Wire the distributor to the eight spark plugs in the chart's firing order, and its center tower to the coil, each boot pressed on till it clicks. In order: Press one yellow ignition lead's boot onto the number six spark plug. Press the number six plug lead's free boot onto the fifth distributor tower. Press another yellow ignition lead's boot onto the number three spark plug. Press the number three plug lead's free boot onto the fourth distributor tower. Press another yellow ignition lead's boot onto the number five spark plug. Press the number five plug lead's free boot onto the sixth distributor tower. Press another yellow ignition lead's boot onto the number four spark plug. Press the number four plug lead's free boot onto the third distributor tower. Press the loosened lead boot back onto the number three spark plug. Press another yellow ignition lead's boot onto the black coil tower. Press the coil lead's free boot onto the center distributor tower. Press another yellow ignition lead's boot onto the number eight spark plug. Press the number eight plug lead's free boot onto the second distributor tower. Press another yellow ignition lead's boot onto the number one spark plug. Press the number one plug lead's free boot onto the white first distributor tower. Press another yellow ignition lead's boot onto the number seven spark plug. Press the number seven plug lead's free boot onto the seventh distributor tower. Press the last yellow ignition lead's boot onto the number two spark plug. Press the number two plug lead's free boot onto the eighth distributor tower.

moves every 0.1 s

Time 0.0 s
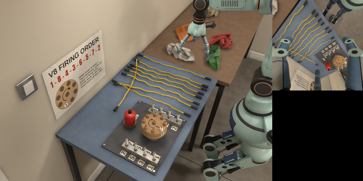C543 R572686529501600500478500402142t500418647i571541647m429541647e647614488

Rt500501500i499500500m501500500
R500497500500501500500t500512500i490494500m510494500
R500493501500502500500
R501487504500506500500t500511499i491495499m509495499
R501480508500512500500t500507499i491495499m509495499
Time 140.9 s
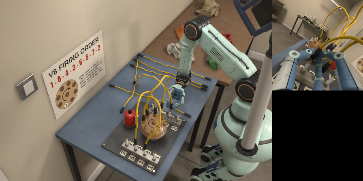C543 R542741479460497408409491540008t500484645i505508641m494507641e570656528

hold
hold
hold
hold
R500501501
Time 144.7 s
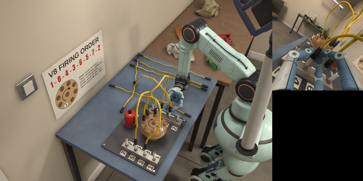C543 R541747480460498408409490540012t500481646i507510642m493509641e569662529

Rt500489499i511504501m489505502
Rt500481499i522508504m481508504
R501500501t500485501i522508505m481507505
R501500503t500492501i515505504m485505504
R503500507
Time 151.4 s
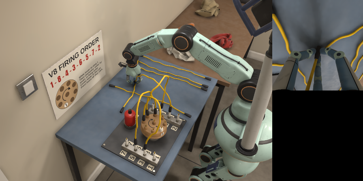C543 R497766555511599512586484549011t500487646i513508646m491507645e553659509

Rt500519490i478487485m517489487
Ri478486485m516487488
hold
R500499500
R500495500
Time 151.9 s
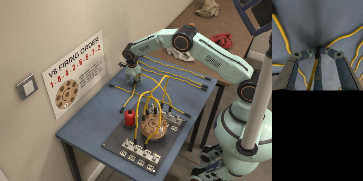C543 R497766555511599512586484549010t500487646i513508646m491508645e553659509

R500488500
R500476500
R501466500m515486488
R502457499
R503450497
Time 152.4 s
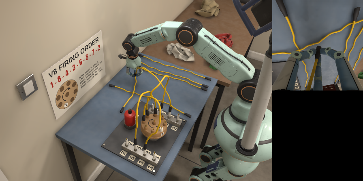C543 R498748555511599512586484549010t500487646i513508646m491507645e557650507

R505447495t501519489i477485483m516485487
R507447492t501521488i474483481m519483485
R510449488t501523486i471482478m521482482
R514451485t501524485i470481476m522481480
R517453481
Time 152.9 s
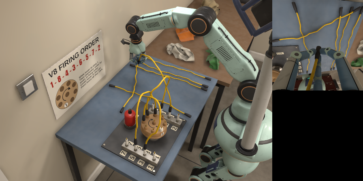C543 R503720548511599512586484549010t500487646i513508646m491507645e566633500

R519455477t501524485i471481476
R522459473
R524463471499499499500
R524466469499495499500
R524469467499490499500t501524485m521481481
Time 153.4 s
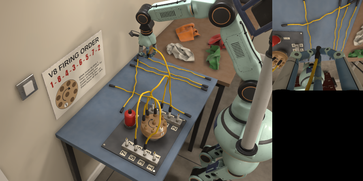C543 R516699532510599513583485554010t500487646i513508646m492507645e582616488

R523474468499483499500
R522478469499476500500
R521481470499472500500
R520482470499470499500
R519483470499469499500
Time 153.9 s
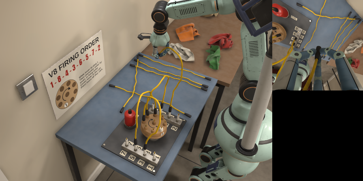C543 R527687515503599515547485587010t500487646i513508646m491507645e601604477

R519485469500469499500t501524485m520480482
R518486469500469499500
R517487468501468499500t501524485
R516488467502469499500t501525485
R516489467502470499500t501525485
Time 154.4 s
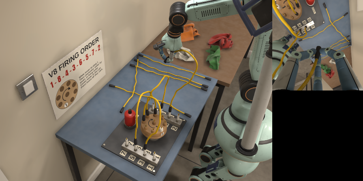C543 R536680497494598518489481598010t500487646i513508646m491506645e620600470

R515491466502469499500t501525485
R514493465503469499500t501525485
R512494464504469498500t501525485m520480483
R509496463504470498500t501525485i471480476
R507499462505470498500t501525484m519481483
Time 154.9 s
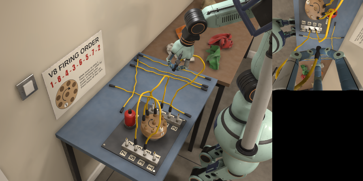C543 R542677477485597520436475573010t500487646i512507646m491506645e635600471

R505502462506470498500t501525484
R501505462506469498500t501525484
R498507463506470498500t501525484
R495510463507470498500t501525484
R492512464508470498500t501525484
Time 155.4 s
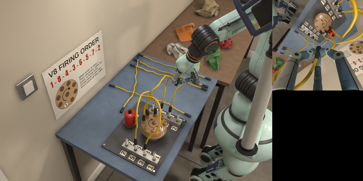C543 R541680457476594523407471521010t500487646i512507646m491506645e634600475

R490515466508470497500t502525484
R488517468508470497500t502525484m518480483
R486519470509470498500t502525484i472480476
R484521472510471498500t502525484
R482523475511471498500t502525484
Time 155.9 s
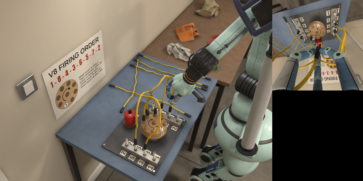C543 R533691441468592525410479463010t500487646i512507646m491506645e620600471

R481524478511471498500t502525484m518481484
R480527484510473498500t502525484
R479530491510476498500t502525484
R478534500508481498500i471483477m526484479
R477536507505487499500
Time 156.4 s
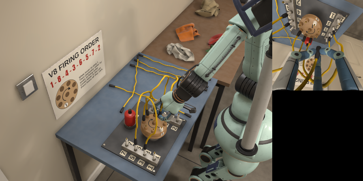C543 R522705435462589526433493426010t500487646i512507646m491506645e605603461

R478537513503493500500
R480535516
R483530516500499501500
R486525514
R490519511
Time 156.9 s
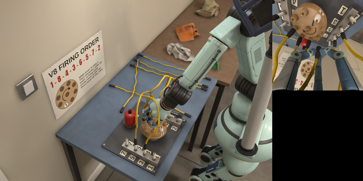C543 R511724443461588525439495421009t500488646i513508646m492507645e591608457

R493514508
R495508505t500522487i473484480m522484482
R497505503t500518490i478487485m517488487
hold
R500501501
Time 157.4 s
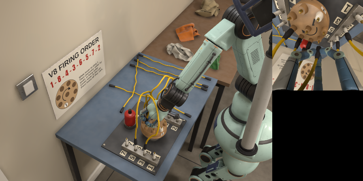C543 R509728445460588525439495421010t500487646i513508646m492507645e587609456

hold
R500500500
hold
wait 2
R500503501499500497500
R500505502498500494500
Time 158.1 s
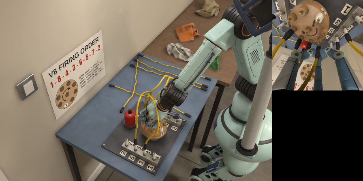C543 R510728445463590524438496421010t500487646i513508646m492507645e587610456

R500505503497500492500
R500506503497500493500
R500506501498500496500
R499505501
R497504501
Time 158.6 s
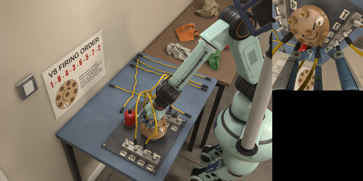C543 R510731446470593521438498422010t500487646i513508646m492507645e584611457

R496504501
R497503501
R498503501
R499503501
R500504500
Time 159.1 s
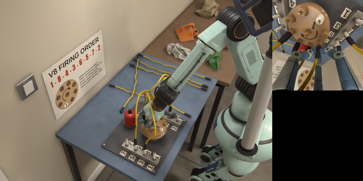C543 R509733446471593521438498422010t500487646i513508646m492508645e582612457

R501506500t500519489i476486484m518487486
R500509500t500522488i474485481m520485484
R500511500t500524486i471483478m523483481
R500512500t500525484i470482476m524483479
R500511500t500524485
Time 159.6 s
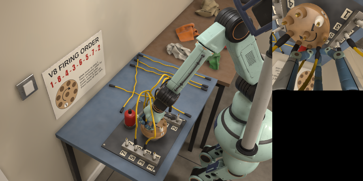C543 R509735446470593521438498422009t500488646i512508646m492508644e581613456

R500507500i471482477
R499505500
R499504500
hold
R500503500
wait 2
R499501500
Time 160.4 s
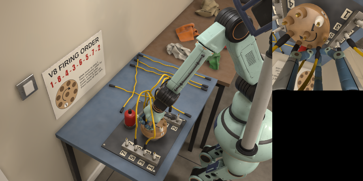C543 R509735446470593521438498422009t500488646i512508646m492508644e581613456

R499498500
R500498500
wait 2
R500500500t500513493i483490490m513491491
R500501500t500499500i499500500m501500500
Rt500498500i502501500m498501500
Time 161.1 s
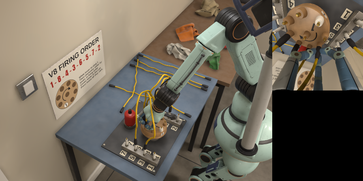C543 R509735446470593521438498422010t500487646i513508646m492508644e581613456

Rt500496500i503502500m497502500
Rt500490499i509505499m490505500
R500501500t500479499i520512499m478511501
R500500500t500481500i516509500m481509502
R501498499t500488501i510506501m486505502
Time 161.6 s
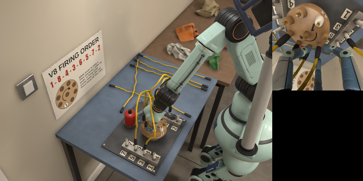C543 R509735446470593521438498422048t500468646i529517646m475517646e581613456

R503494497
R506489495
R511480491
R516472487
R519465483
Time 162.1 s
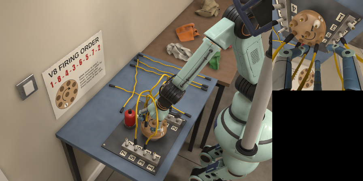C543 R514726442470593521438498422056t500464647i532519647m469518647e589609457

R522459480
R524456479
R525452479498500501500
R528454485497499502500
R527458493497499503500
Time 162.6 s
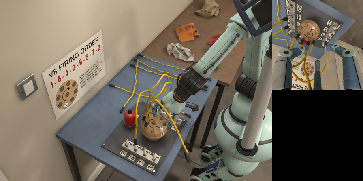C543 R527703432468593519438495421056t500464647i532519647m469517647e608602463

R528462505495502504500
R529467517493505504500
R529473529492509504500
R529479538491513504500
R527485544490517504500
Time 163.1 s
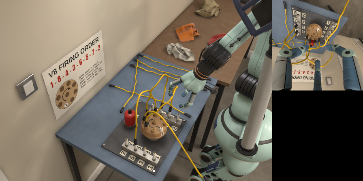C543 R543686442462592511430480431056t500464647i532519647m469517647e635601480

R524490548491520503500
R523494550491523503500
R521497549492525503500
R520500549493527503500
R518503550494529503500
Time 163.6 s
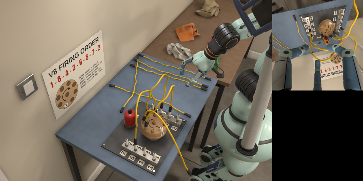C543 R555683466460591512412466466056t500464647i532519647m469517647e663607478

R517506550494530501500
R516509549494531500500
R514514548495532499500
R513517546495531497500
R514521545493531496500
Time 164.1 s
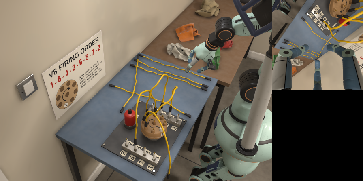C543 R565689494470593521411465529056t500464647i532519647m469517647e663606456

R514525544493531496500
R515530542492531496500
R517532540491530496500
R520534537491530496500
R522534535492530497500
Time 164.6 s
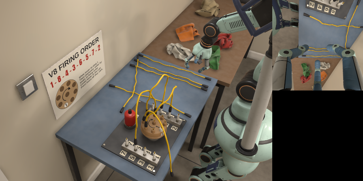C543 R575705515488598516441480578056t500464647i532519647m469517647e637600454

R525535533492530498500
R527535532492531498500
R529536531492531499500
R529536529493531499500
R530537527494531499500
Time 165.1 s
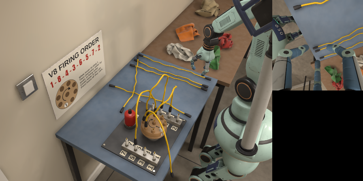C543 R590724530496600504493496600056t500464647i532519647m469517647e618600472

R530538525494530500500
R528541522495529500500
R524543519495526499500
R519542515495521499500
R514539510497516499500
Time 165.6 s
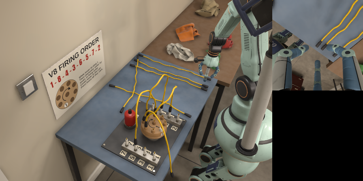C543 R602743540495600495539507592056t500464647i532519647m469517647e611609501

R508532506498510499500
R503524502499505499500
R501516500
R501510500501501500500
hold
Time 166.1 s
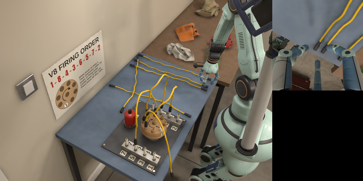C543 R605757542496600492551509585056t500464647i532519647m469517647e609616513

hold
hold
hold
hold
R499495499t500503499i496498499m504498499
R498489499501499500500t500509498i489493497m511494497
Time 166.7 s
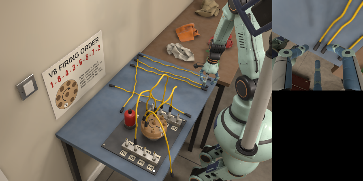C543 R605757542495600493551509585056t500464647i531518647m470517647e610615512

R495482497502496501500t500504499i495497499m505497499
R491476494504494501500t500509498i489493497m511494497
R489473492505492501500t500497501i504502501m495503501
R488474492504492501500
R490480494503493501500m493504502
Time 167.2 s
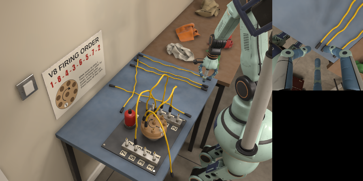C543 R601744539494600499541503591044t500469646i525514646m475514645e611607497

R493488495502495501500
R496494498
hold
R500500500500500500500
hold
hold
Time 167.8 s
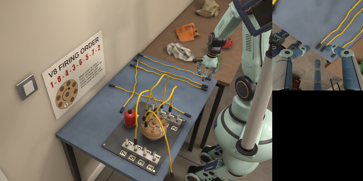C543 R599741538494600501537501593050t500467646i528516646m472516646e612605492

B498503500
B494509500
B490515500
B487521500
B484526500
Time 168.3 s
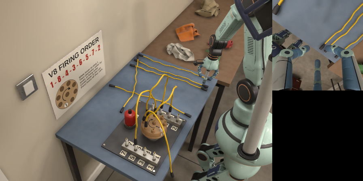C543 R599741533494600501537501593050t500467646i528516646m472516646e612605485

B482529500
B479532500
B478533500
B478534500
B478534500
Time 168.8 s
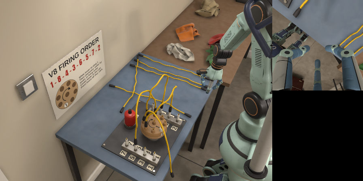C543 R599741510494600501537501593050t500467646i528516646m472516646e612605464

B479532499
B481529499
B484526500
B486522500
B490516500
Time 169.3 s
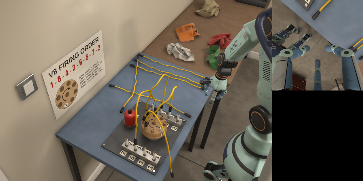C543 R600741491494600501537501593050t500467646i528516646m472516646e613605446

B493510500
B497505500
B500505500
B501512500
B500519500
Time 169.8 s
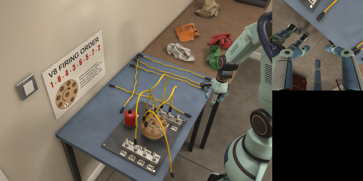C543 R599741488493600501537501593050t500467646i528516646m472516646e612605440

B499523500
B500521500
B500513500
hold
hold
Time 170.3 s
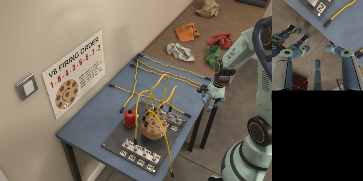C543 R594741479494600501537501593050t500467646i528516646m472516646e607605433

hold
hold
hold
hold
hold
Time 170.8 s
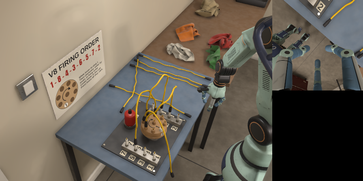C543 R594741479494600501537501593050t500467646i528516646m472516646e607605433

R496496497501497500500
R491490494503493501500
R485483488505487502500
R479477484507482502500
R473470480509478503500
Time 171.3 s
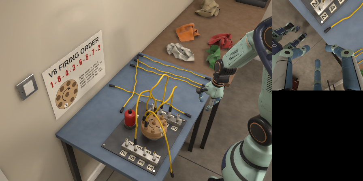C543 R589736476492599506523496597050t500467646i528516646m472516646e610602422

R469467476509474503500
R468466475509472503500
R468467475509471503500
R468469474508470502500
R469471474508470501500
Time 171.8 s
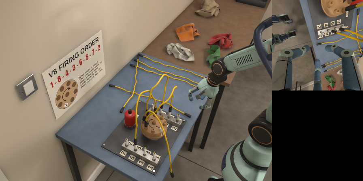C543 R570716462480596518468476592050t500467646i528516646m472516646e624600400

R470473474508470501500
R472476473507469500500
R474478472507469499500
R474480472507469499500
R476484470507470498500
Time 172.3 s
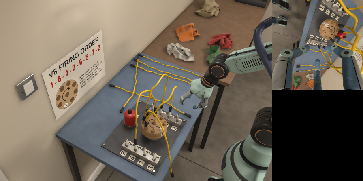C543 R556704449472594519427466560050t500467646i528516646m472516646e637601398

R478488469507469496500
R481493469506469494500
R484498468506470493500
R487505468506471492500
R490510469506471490500
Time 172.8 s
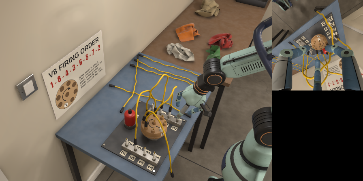C543 R545700431473595514404473500050t500467646i528516646m472516646e637600406

R493515472506472488500
R496518474505473487500
R498521476506473486500
R500523479507473486500
R501525480507474485500
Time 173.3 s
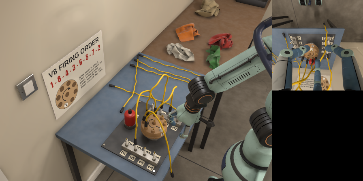C543 R544711417491598517415501448050t500467646i528516646m472516646e620600411

R501525482507474485500
R502525484508474484500
R503526485508475484500
R503526486508476484500
R504525487508475484500
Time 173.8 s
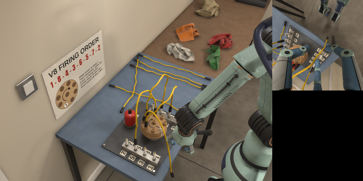C543 R545723409508595530449529419050t500467646i528516646m472516646e597604407

R504525488509475484500
R504525489509475484500
R504525489509475484500
R504524490509476484500
R504524490510476484500
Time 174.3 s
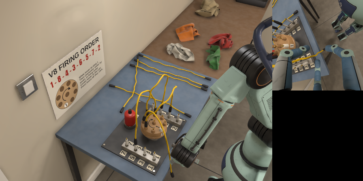C543 R547738403518582554509553416050t500467646i528516646m472516646e576613394

R505524490510476484500
R505524491510476484500
R505524492511476483500
R506522492511476484500
R506522492511476484500
